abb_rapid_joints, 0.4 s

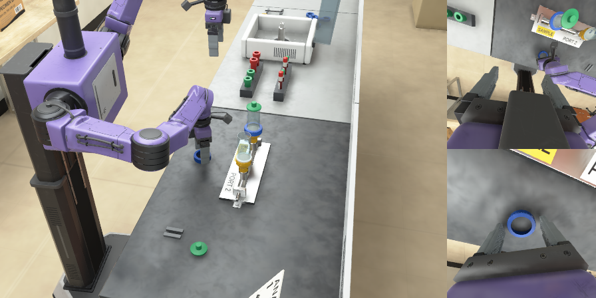R joints 89 19 81 103 -63 -98 -89, 415 9 24, 0 0 -100, 39 -92 0, 74. L joints 159 27 45 94 1 -108 76, 450 150 350, 0 0 -100, 0 -100 0, 94. Torso joints 780. Base. Camera 672 -1215 1016, -12 78 -62, 99 14 -2
T_ROB_R: MoveAbsJ [89.0,19.5,81.0,103.4,-63.2,-97.7,-89.1], vmax, fine, tool0;
T_ROB_R: g_MoveTo 74.2;
T_ROB_L: MoveAbsJ [158.9,26.5,44.7,93.5,1.4,-108.4,75.7], vmax, fine, tool0;
T_ROB_L: g_MoveTo 94.0;
Set_torso [779.8];
Set_base [0.0,0.0,0.0];

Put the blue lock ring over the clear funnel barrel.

T_ROB_R: MoveAbsJ [88.3,19.5,81.4,103.4,-63.7,-98.1,-88.9], vmax, fine, tool0;
T_ROB_L: MoveAbsJ [159.0,26.5,44.7,93.4,1.6,-108.6,75.7], vmax, fine, tool0;
Set_torso [778.8];
Set_base [0.2,0.0,0.0];
